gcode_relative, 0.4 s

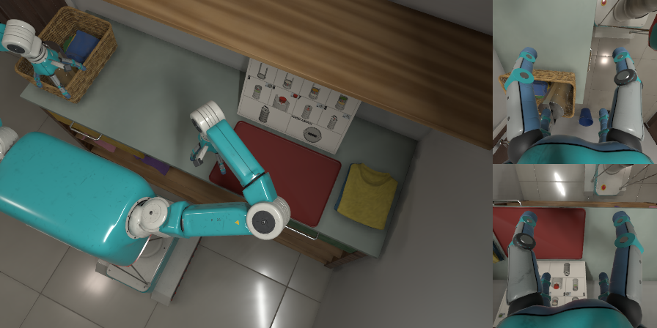R 306 -319 288, 0 0 -100, 71 70 0, 126, tips 0 -73 123, 73 0 123, 0 73 123, -73 0 123. L 328 236 319, 10 0 -100, -69 -72 -7, 126, tips 0 73 123, 73 0 123, 0 -73 123, -73 0 123. Base. Camera -44 -583 1330, 31 14 -94, 40 -92 0

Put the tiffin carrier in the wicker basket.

T1 G91 G1 X-1.6 Y0.3 Z1.2
T2 G91 G1 X-6.1 Y-6.9 Z-1.2 A-0.1 B0.5 C0.0 S126.1
